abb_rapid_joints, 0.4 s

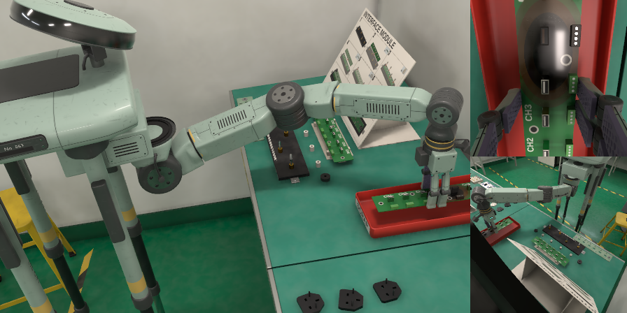R joints -2 107 100 45 71 95 -33, 862 -232 63, 0 0 -100, -15 -99 0, 56. Torso joints 568. Base. Camera 252 -1074 939, 13 79 -59, 96 -24 -11
MoveAbsJ [-2.4,107.0,100.4,44.8,70.8,95.3,-32.9], vmax, fine, tool0;
g_MoveTo 56.1;
Set_torso [568.5];
Set_base [0.0,0.0,0.0];

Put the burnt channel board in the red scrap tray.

MoveAbsJ [-3.2,106.7,100.4,46.3,71.0,94.3,-33.8], vmax, fine, tool0;
g_MoveTo 48.1;
Set_base [0.1,0.0,0.0];
